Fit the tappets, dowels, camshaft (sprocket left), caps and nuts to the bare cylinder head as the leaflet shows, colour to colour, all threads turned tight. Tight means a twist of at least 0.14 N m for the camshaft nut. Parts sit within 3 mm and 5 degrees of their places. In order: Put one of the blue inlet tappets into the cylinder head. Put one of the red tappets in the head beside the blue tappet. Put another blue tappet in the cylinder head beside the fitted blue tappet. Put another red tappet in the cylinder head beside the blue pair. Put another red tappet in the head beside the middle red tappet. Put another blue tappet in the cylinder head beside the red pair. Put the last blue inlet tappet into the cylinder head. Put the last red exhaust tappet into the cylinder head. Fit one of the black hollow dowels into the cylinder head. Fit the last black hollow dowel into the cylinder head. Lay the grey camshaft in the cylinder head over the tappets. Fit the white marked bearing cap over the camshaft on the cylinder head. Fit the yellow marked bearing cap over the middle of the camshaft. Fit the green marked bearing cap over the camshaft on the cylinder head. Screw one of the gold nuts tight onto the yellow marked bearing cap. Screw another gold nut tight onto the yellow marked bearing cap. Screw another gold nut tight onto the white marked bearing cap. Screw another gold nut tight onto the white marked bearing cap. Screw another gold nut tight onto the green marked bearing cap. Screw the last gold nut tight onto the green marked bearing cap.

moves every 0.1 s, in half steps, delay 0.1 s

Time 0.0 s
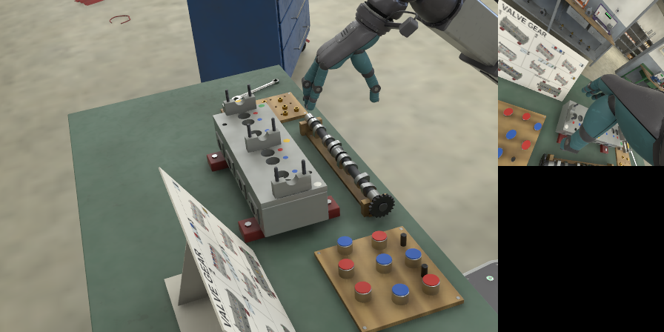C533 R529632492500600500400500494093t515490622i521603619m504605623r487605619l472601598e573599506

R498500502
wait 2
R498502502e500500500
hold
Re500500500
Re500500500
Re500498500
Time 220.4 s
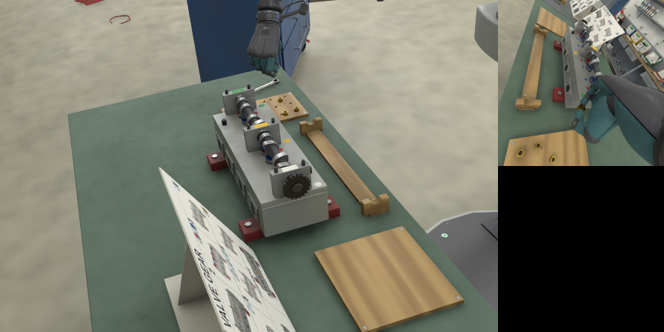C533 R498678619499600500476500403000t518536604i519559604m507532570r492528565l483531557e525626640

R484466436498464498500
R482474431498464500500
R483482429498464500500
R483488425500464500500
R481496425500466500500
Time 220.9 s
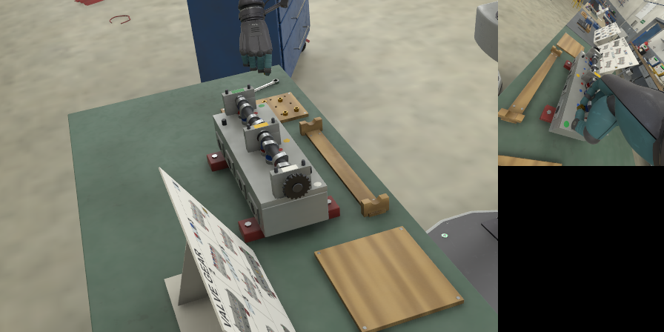C533 R494669600499600500511500401000t518536604i519559604m507532570r492528565l483531557e512619624

R481500425500466498500
R483500425498464498500
R483500425498464500500
R481500425500464500500
R481500425500464500500
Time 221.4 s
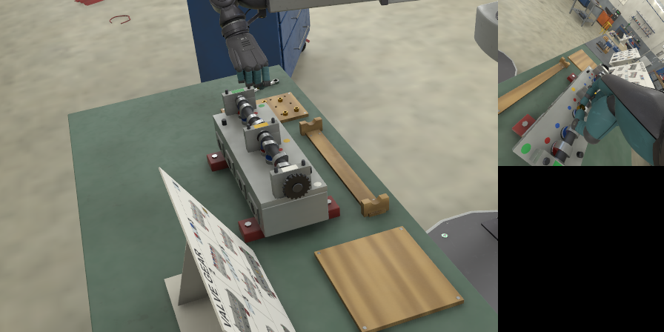C533 R489668579500600500544500410000t518536604i519559604m507532570r492528565l483531557e499618603

R483500425498464500500
R483500425498464500500
R483500427500466500500
R486500438500472500500
R488502450498480500500
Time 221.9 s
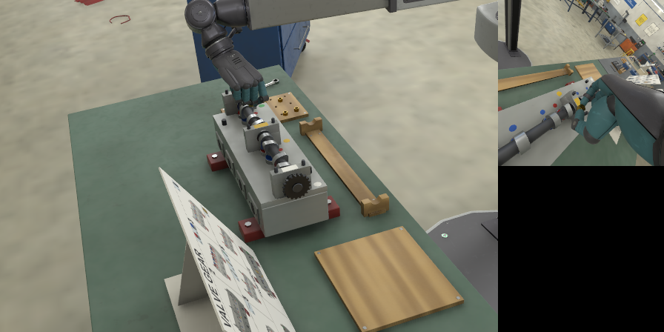C533 R484668559500600500572500431000t518536604i519559604m507532570r492528565l483531557e487618579

R492510471498490500500
R496516485500496500500
R499512496
hold
hold
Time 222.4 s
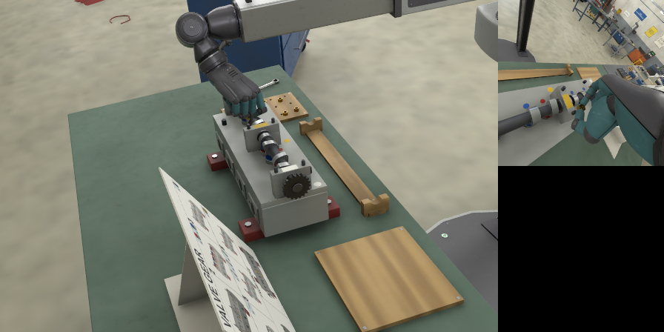C533 R483671551500600500579500439000t518536604i519559604m507532570r492528565l483531557e483620570

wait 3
R498498502
hold
R500500502
hold
hold
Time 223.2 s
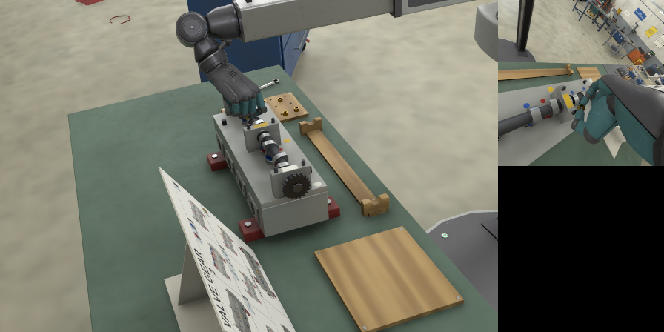C533 R483671551500600500579500438000t518536604i519559604m507532570r492528565l483531557e483620570

R496508501
R496516503
R498516502
R500510500
R500506498
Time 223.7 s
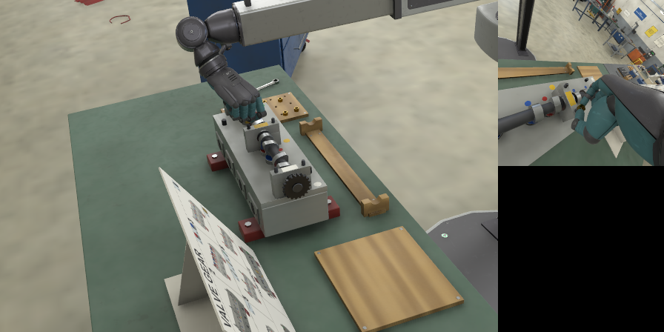C533 R482673551500600500579500438000t518536604i519559604m507532570r492528565l483531557e483622571

R500504498
R500504498
R500504498
R500504500
R498506502
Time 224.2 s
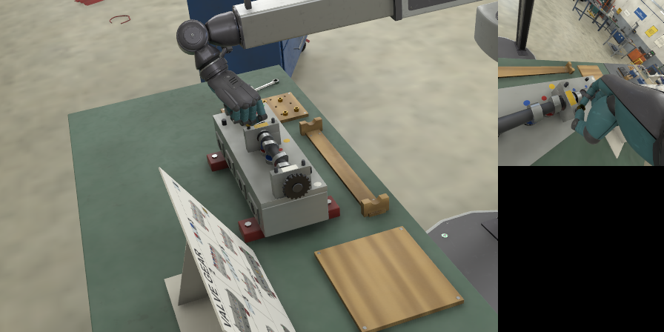C533 R482675550500600500579500438000t518536604i519559604m507532570r492528565l483531557e483624570

R498508502
R500506502
hold
hold
R498502502500544500500
R498502502500586500500
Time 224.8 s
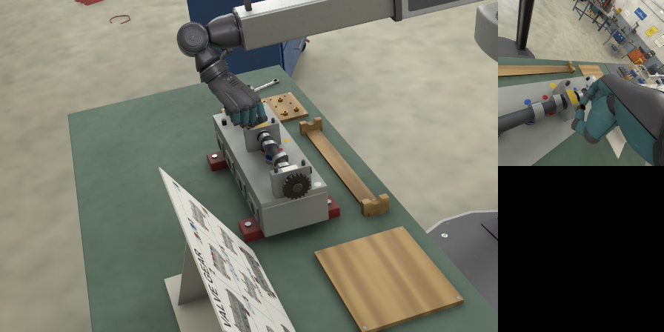C533 R482676551500600500579500438000t518536604i519559604m507532570r492528565l483531557e483625570

R500502504500600500500
R500502504500602502500
R500502502500602502500
R502500502498604502500
R502500502498602502500
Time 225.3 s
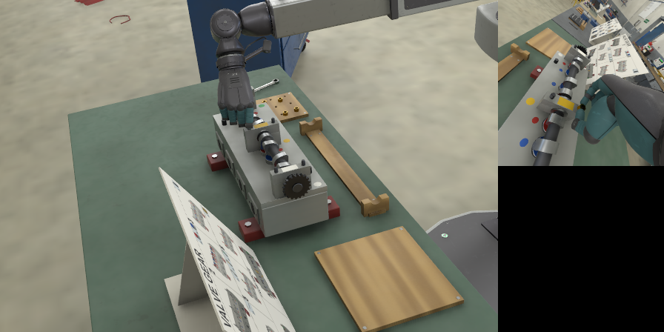C533 R482676551500600501500501400000t518536604i519559603m507532570r492528565l483531557e503625582

R502502502500602502500
R502502502502604502500
R502500502501602504500
R502500500501602504500
R502500498500602502500
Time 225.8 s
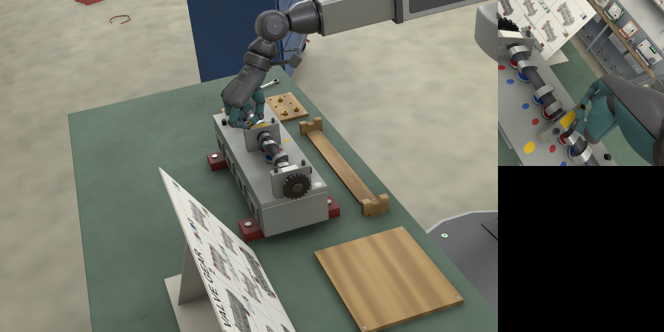C533 R483676552501600500417501445000t518536603i519559604m507532570r492528565l483531557e527625576

R502500498502602502500
R502500498502604502500
R500500498502602502500
R500500498504602502500
R500500498504602500500
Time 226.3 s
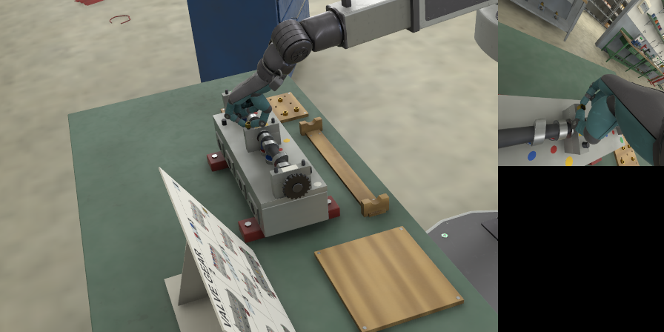C533 R483676552501600499408501538000t517536604i519560604m507532570r492528565l483531557e533625555

R498500498502604500500
R498500498502604498500
R498500498502602498500t502503499m500501499r500501498
R496500498502604498500
R496500498500596498500
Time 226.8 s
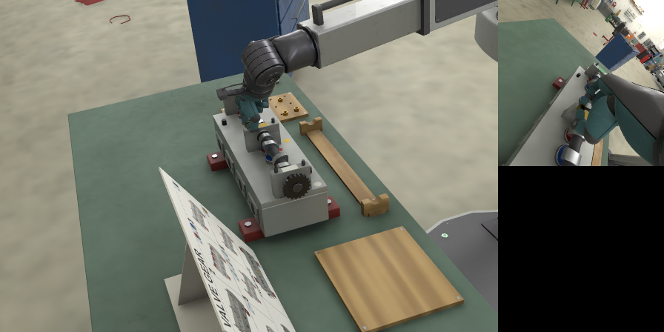C533 R484676551499600499480500598000t518536604i519560604m507532570r492529565l483531557e515625536

R498498500500558498500
hold
R498500500
hold
Rt500502499i500496498
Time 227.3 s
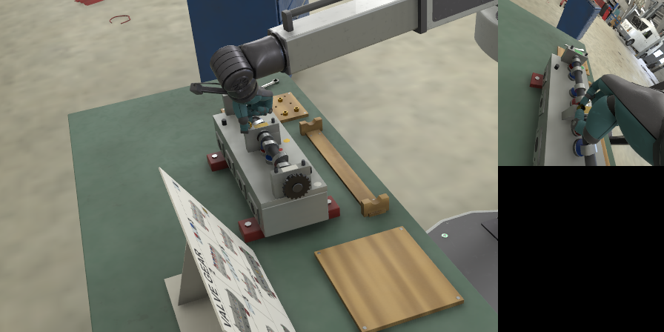C533 R484676551500600500525500597000t518536604i519559604m507532570r492529564l483531557e503625534

R498498500500498498500t500501499i500499499r500500499
R498498500500494498500t500499500i500501500r500499500
R498498502500486500500r499500500
R498496502500472500500t500498500r500500499
R500496502500440500500i500501500r500501500
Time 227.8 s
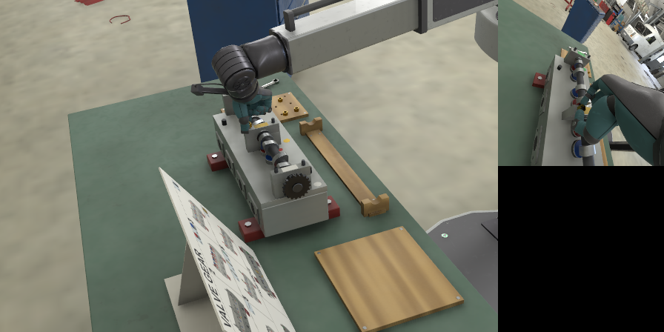C533 R483676551500600500517500599000t518535604i519561604m507533570r492529565l483531557e504625534

R500498504500408500500t500497500i500502500
R501498504500394500500i500502500
R501498504500392502500m500500502r500500501l500500501
R500500504500390502500m500501508r499500503l500499505
R500500504500390502500m500501511l500499507
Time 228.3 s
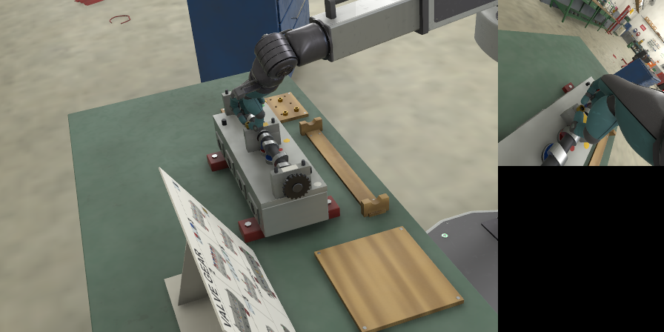C533 R483675551501600500433501575001t518532604i519564604m507533571r492529566l483531557e524624542

R500500504498390502500i499500500m500502511r500499507l500500506
R498502504498390500500m499503508r500500506l500501504
R498502504498392500500m499501503r500500505l500501503
R496500503498394502500m500501503r499502505l500502507
R496500503496392501500m500501503r499502504
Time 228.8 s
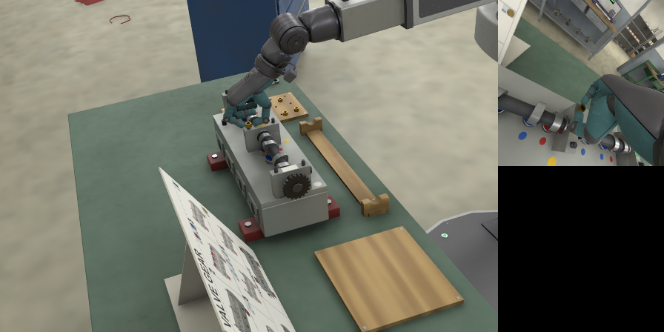C533 R483676552501600502402501480003t518532604i518564604m506535583r492529574l482531565e533624565

R496500501496392500500
R496500501496390498500
R496500500496390498500m500501501
R496500500496390498500
R496500500498388498500
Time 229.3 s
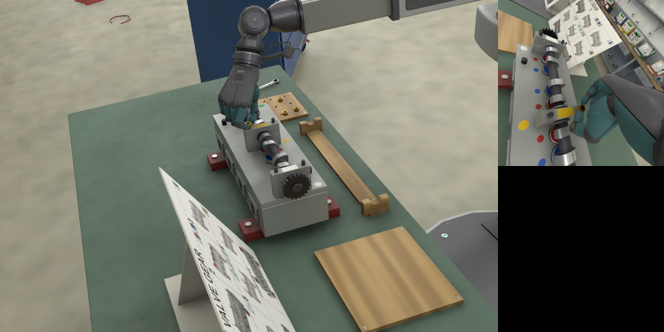C533 R483676551499600501468501405003t518532604i518564604m506536586r491531579l482532570e516624582

R496502498498390498500
R498502498499390496500
R500502498500390496500
R498502498500398496500
R498500500500436496500
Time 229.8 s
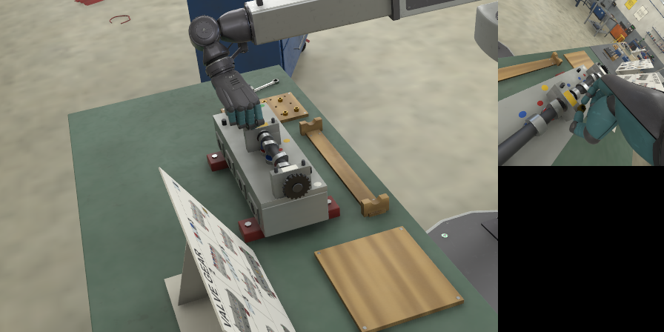C533 R482676551498600500566501424004t518532604i518564604m506536587r491531579l482532570e489625576

hold
hold
R500500500500500498500
Rt499502500i500499500
R498500500500504500500t500505500i501496500
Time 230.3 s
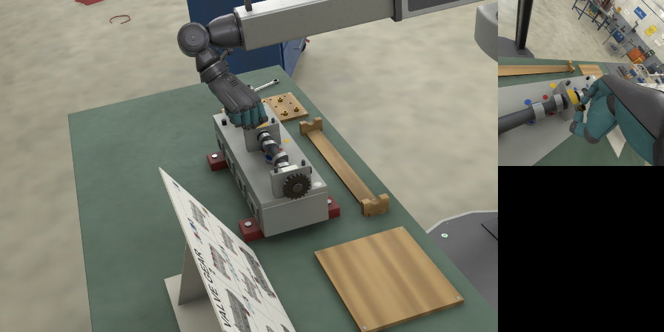C533 R482676551500600500578500438004t518532604i518564604m506536587r491531579l482532570e483625570

R500500502500508500500t500505500
R500500502500514500500i501495499
R500500502500526500500t500498500i500499500
R500500502500560500500t500500498i500497498m500499499r500500498
R500500502500592500500t501503497i501495497m500498496r501499496l501499497
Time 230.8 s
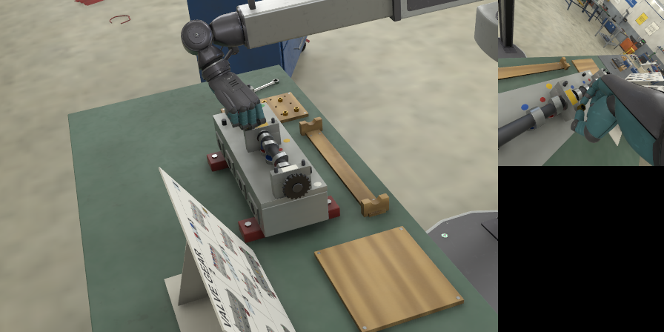C533 R482676551500600500566500424000t517534604i519560605m506536587r491531579l482532570e485625573

R500500504500606500500t501505497i501494496l501499496
R500498504498610502500i501495497m500498496r500499496
R501498504498610504500t501506498i501493497m500498496r500499496l501499496
R503498504500610502500m500498496r500499496l501500496
R504498502500608502500t500506497m500499496r500499496l501500496
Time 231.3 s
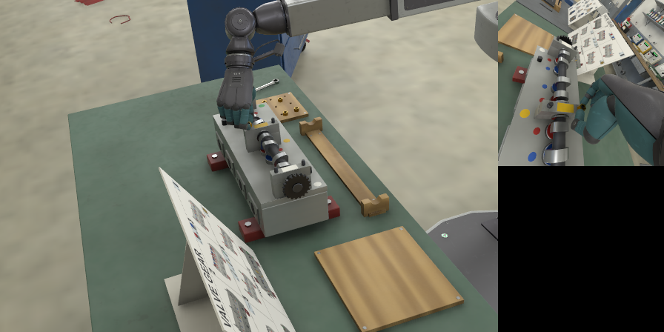C533 R482677551501600500471500404000t518536604i519559604m507533581r492530574l483531564e508625583

R502500502500610504500m500499496r500499496l501500496
R504500502502610502500m500499496r500499496l501500496
R504498500502610502500m500499496r500499496
R502498498501606504500m500499496r500499496l500500497
R502498498501604504500
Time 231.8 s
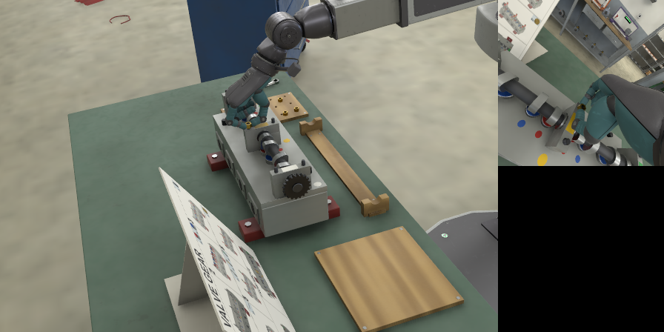C533 R483677552501600500403501477000t517536604i519560604m507532575r492528568l484531558e531625571

R502498498502608502500t501505497i501493496m500500497r500500497
R500498498502608500500
R500498498504608500500
R500498498504610500500m500501498r500501498
R500500498504610500500
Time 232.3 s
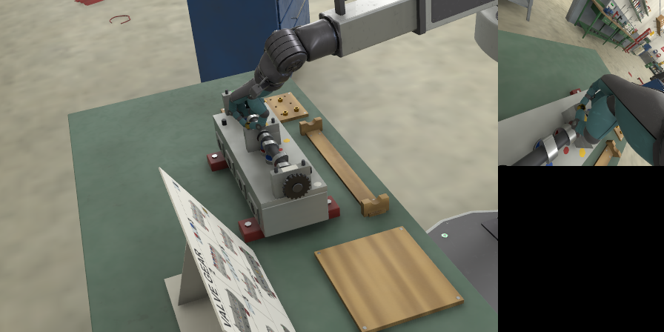C533 R484677551500600499430501572000t518536604i519559604m507532571r492528565l483531557e530625548

R498500498502608498500
R498498498502610498500
R498498498502606498500
R498498498502566498500
R498498500500524498500
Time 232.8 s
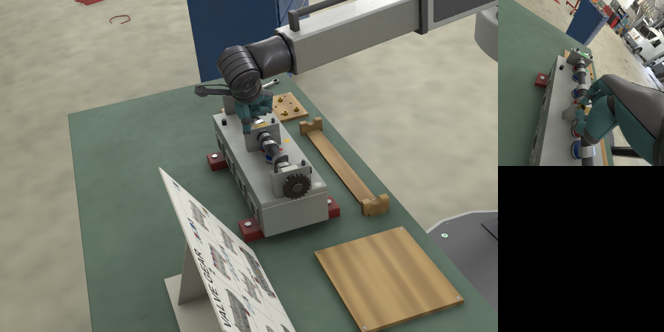C533 R484677551499600500521500598000t517536604i519560604m507533570r492529565l483531556e506625534

hold
hold
R498498500500498498500t500503499i501496498
R498496500500492498500t500501500i500499500r500500499
R500496500500484500500t500499500i500501500r500500501
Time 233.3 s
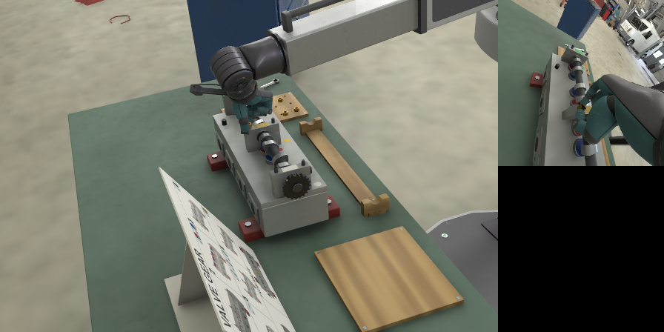C533 R484677551500600500524500597000t517536604i519560605m507533570r492529565l483531556e503625534

R500496502500472500500r499500500
R500496502500440500500t500498499i500500499r500500499
R500498504500408500500t500498500i500501500r500500499
R500498504500392500500t500497500i499503500
R500498504500390500500
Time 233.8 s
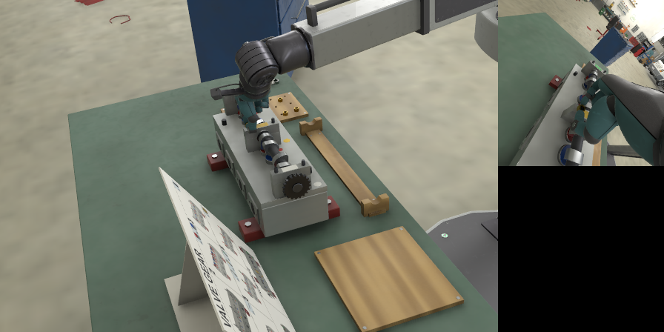C533 R483676551501600500469501595000t517534604i518562605m507533570r492529565l483531556e515625536

R500500504500392502500i500502500m500500501r500500501
R500500504500390502500m500502505r500500504l499500502
R500500504498392502500m500501511r499502509l499500508
R498502504498390502500i500499499m500502511l500500510
R498502504498390502500m500502506r499502508l500501509
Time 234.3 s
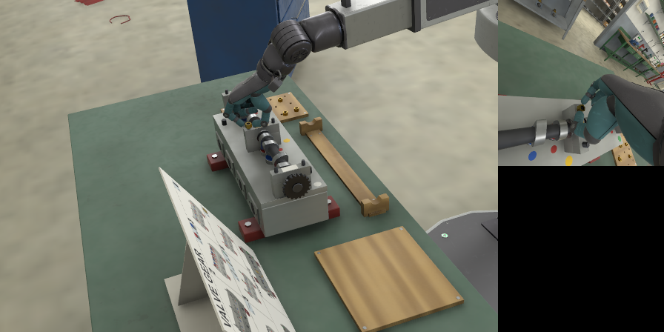C533 R483676551501600501402501520003t517532604i518565605m507534577r492529571l483531561e533624556

R498500504498392500500m500502505r500501503l500501507
R496500503498392500500r500501503l499501505
R494500501496392500500m499501503l500501502
R496500501496390498500m499501503l500501502
R496500500496390498500
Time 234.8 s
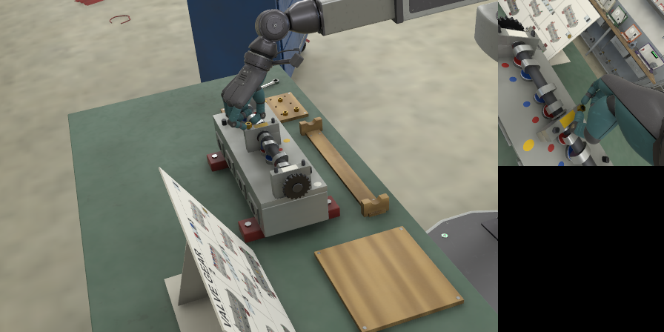C533 R483676552499600502433501426003t517532604i518564604m506536584r491531578l482532569e526624577

R496500500496390498500
R496502500496390498500m500500502
R496502498499390496500m500500501
R498502498500392496500
R500502498500390496500
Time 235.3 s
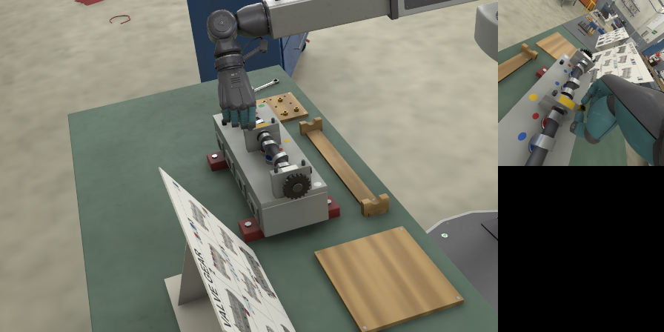C533 R482676551498600501530501405003t517532604i518564604m506536587r491532578l482532570e499625581

R500502498500396496500
R498500500500438496500
R498498500500480496500
hold
hold
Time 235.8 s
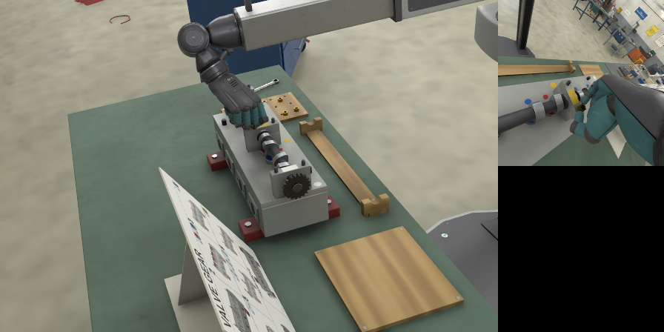C533 R482676551499600500579500438003t517532604i518564604m506536587r491532578l482532570e483625570

R500500500500504500500t500502500i500499500
R500500500500508500500t500505500i501496499
R500500502500516500500
R498500502500528500500i500496499
R500500502500560500500t500497500i500496500
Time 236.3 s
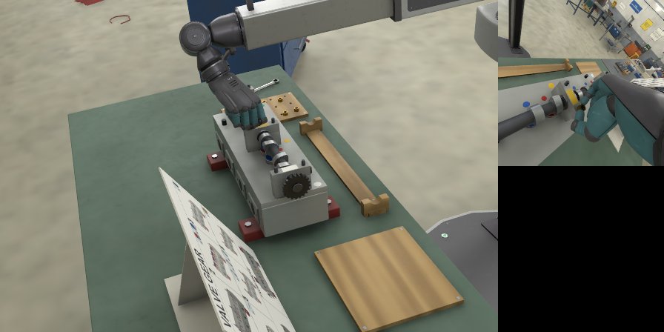C533 R482676551500600500572500431000t517535604i519561604m506536587r491532578l482532570e484625572

R500500502500592500500t501499499i500499500
R500500504498606502500t501502498i501497498m500499497r500499497l501500498
R499500506498610502500t501506497i501496497m500498496r500499496l501499496
R501500504500610502500m500498496
R502500502500610502500t501506497i501494497m500498496r500499496l501499496
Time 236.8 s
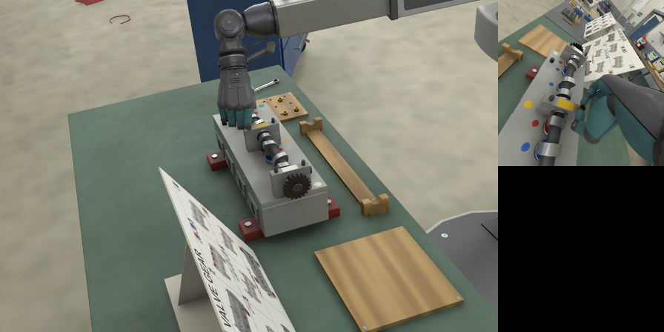C533 R482677551501600501481501402000t518535603i519560603m506535583r492531575l483531567e508625583

R502500502500610502500m501498496r500499496l501500496
R504500502500610504500m501499496r500499496
R504500500501606504500m500499496r500499496l501500496
R504500500502604502500t500505498m500499496r500499496l501500496
R502500498502604502500i501493497m500499496r500499496
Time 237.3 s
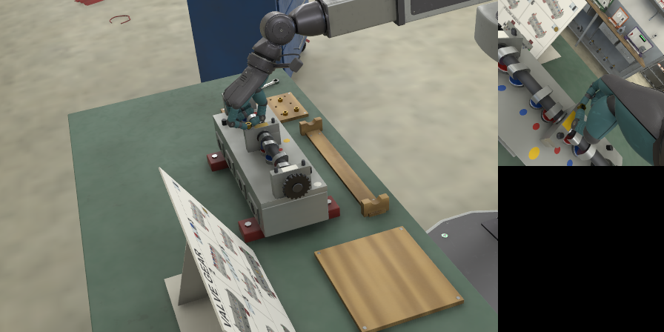C533 R483677552501600500410501457000t518536603i519560604m507533578r492529571l483531561e528625575

R502500498502604502500m500499496r500499496l500500497
R502500498502606502500m500499496r500500496
R502500498504608502500m500500497r500500496l500500498
R500500498504608502500
R500500498504610500500i501493496m500501498r500500497
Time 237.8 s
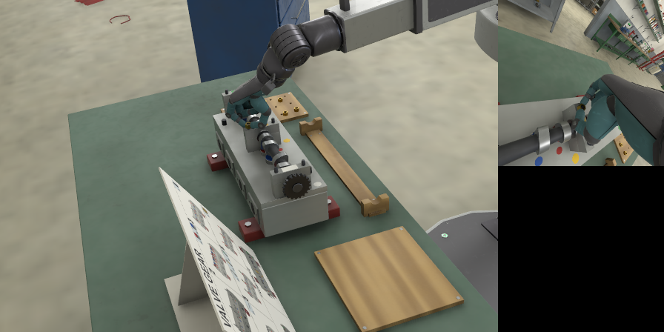C533 R484677552500600499415501553000t517536604i519560604m507532572r492529566l483531557e533625553

R500500498502610500500
R498500498502608498500
R498500498502610498500
R498500498502608498500
R498498498502572496500
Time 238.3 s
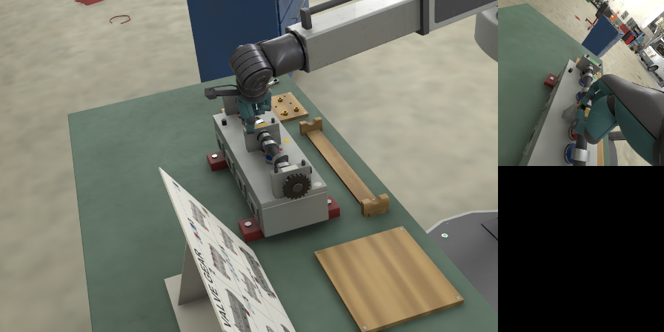C533 R484677551499600499503501600000t518536604i519560604m507532571r492529564l483531556e512625535

R498498500502530496500
R500500500500506498500
hold
Rt500504498i501494497m500500499
R500498500500496500500t500502499i500498499r500500499
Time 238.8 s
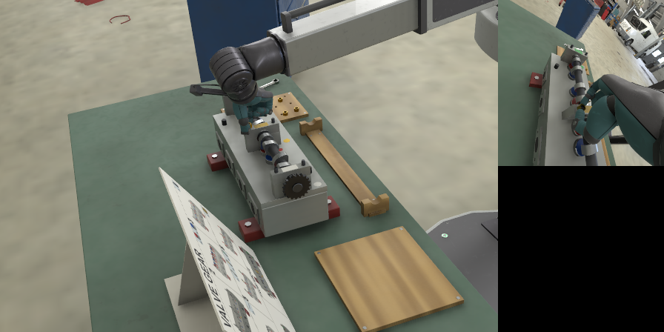C533 R484677551500600500526500597000t518536604i519560604m507532571r492529564l483531556e503626534

R500498500500492500500t500499500i500501500m500500501r500500499
R500498500500486500500m500500501r499500500
R500496502500478500500t500499500r499500500
R500496502500446500500t500498500i500501500r500500499
R500496504500412500500t500497500i500502500r500500499
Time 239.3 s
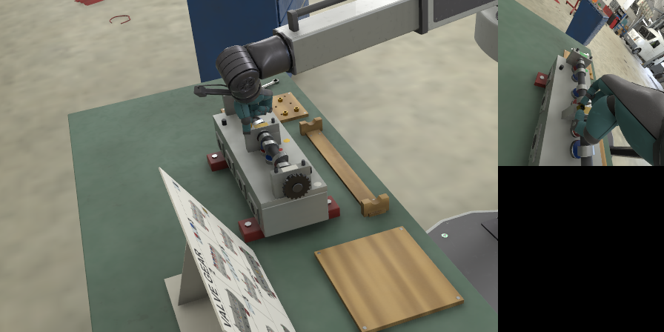C533 R484676551500600500509500600000t518535604i518562605m507532571r492528565l483531556e506625534

R500498504500396500500
R500498504500390500500
R500500504500390502500
R500500504500390502500m500500504r500500503l500500502
R498500504500390502500m500502509r500501505l500500508
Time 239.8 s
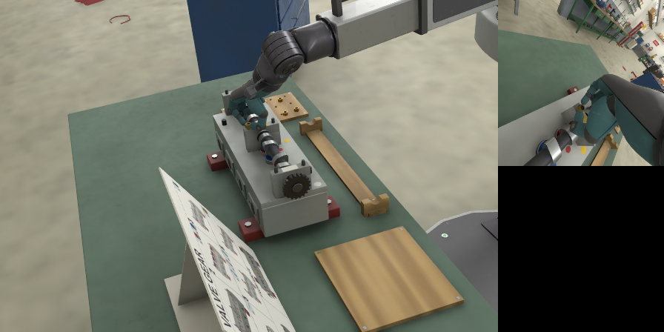C533 R484676551501600500421501562001t518532604i518564605m507532571r492528565l483531556e528625545

R498500504498390502500m500502511r500501505l500500506
R498500504498392500500m499503509l499501509
R496500503498392500500m499502506r500501503l499501505
R496500503496392500500r500501503
R496500503496392500500m500501503r499501503l500501502
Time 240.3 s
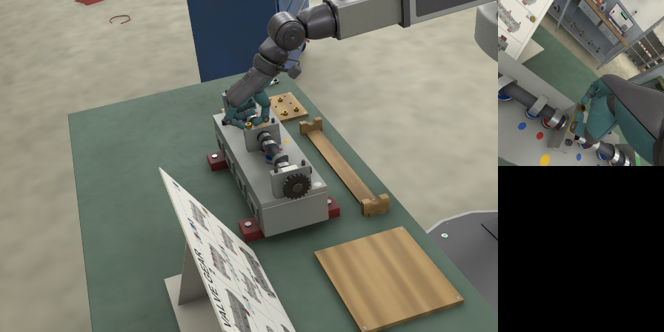C533 R483676551501600502407502463003t518532604i518564605m506535584r492530572l482532566e532624569

R496500501496390500500r499501503l500501502
R494500499496390500500m500501502r499501503l500501502
R494500499496392498500r500501503
R496500500498390498500l501500501
R498502500498390498500l501500501
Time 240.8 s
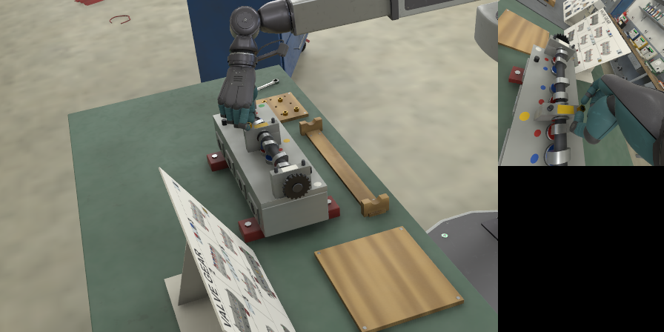C533 R482676551499600501485501401003t518532604i519564605m506536586r491531577l481533568e511624582

R498502498499390496500l501500503
R498502498500392496500
R498500498500394496500l500500501
R498500500500428496500l500500501
R498500500500470496500
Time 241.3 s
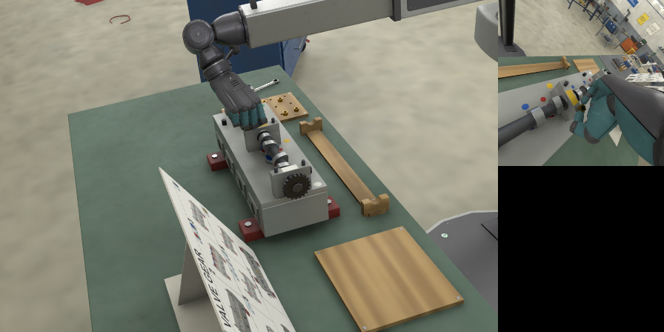C533 R482677551499600499575501434003t518532604i519564605m506536586r491532578l482532570e486625573

hold
hold
R500498500500504500500t500503500i500497500
R500500500500510500500t500505500i500495499
R498500502500516500500
